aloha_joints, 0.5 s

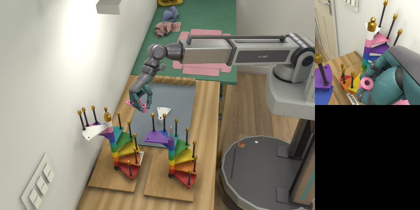R joints -30 100 193 31 -66 -3, 641 489 1100, -30 37 -88, 78 63 0, 15, tips 15 30 122, 23 59 122, 7 61 123, -8 28 64, -17 31 56. Torso joints 648. Base. Camera 290 1380 1966, 23 -71 -67, -96 -27 -4
[-0.527, 1.753, 0.193, 0.534, -1.155, -0.047, 0.16, 0.015, 0.030, 0.122, 0.023, 0.059, 0.122, 0.007, 0.061, 0.123, -0.008, 0.028, 0.064, -0.017, 0.031, 0.056, 0.648, 0.000, 0.000, 0.000]

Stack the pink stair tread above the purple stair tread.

[-0.570, 1.852, 0.235, 0.670, -1.427, -0.266, 0.00, 0.015, 0.045, 0.117, 0.023, 0.055, 0.121, 0.006, 0.051, 0.119, -0.008, 0.028, 0.063, -0.016, 0.031, 0.057, 0.648, 0.000, 0.000, 0.000]
